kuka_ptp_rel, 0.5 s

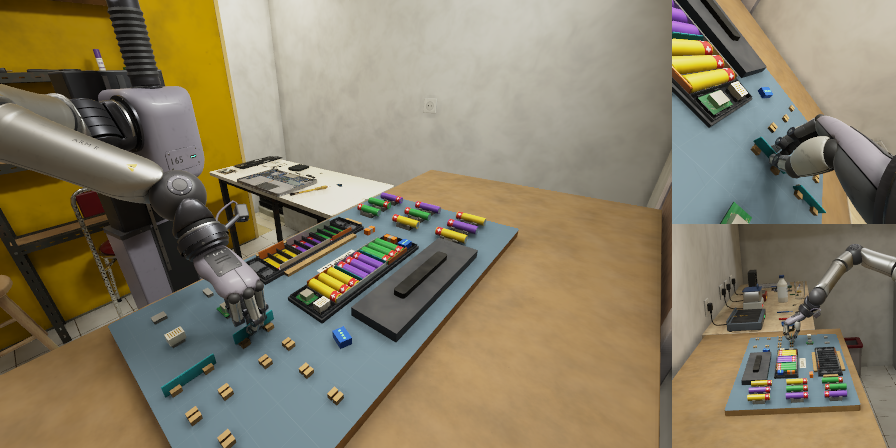R joints 122 51 37 106 -126 -43 85, 565 -228 44, 8 -1 -100, 98 -19 8, 0, tips 13 34 104, 20 44 105, 5 44 105, -8 34 50. Torso joints 748. Base. Camera 848 -435 350, -49 75 -44, 85 53 -4

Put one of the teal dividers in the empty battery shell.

PTP_REL {A1 7.38, A2 0.17, A3 -3.04, A4 5.91, A5 15.15, A6 15.58, A7 -31.48}
SET_ring({ring_x 0.0, ring_y 0.5, ring_z -1.0})
